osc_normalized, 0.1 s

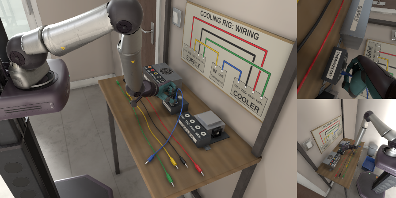R 611 31 60, 77 -39 -50, 45 89 0, 1, tips 17 35 106, 18 57 108, 6 45 63, -10 43 56, -22 42 51. Base. Camera 269 -743 660, 20 79 -58, 97 -25 0

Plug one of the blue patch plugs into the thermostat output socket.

[-0.002, 0.000, 0.002, 0.000, 0.000, 0.000, 1.00, -0.003, -0.035, 0.013, -0.006, 0.035, 0.016, 0.000, 0.000, 0.000, 0.000, 0.000, 0.000, 0.000, 0.000, 0.000, 0.000, 0.000, 0.000]
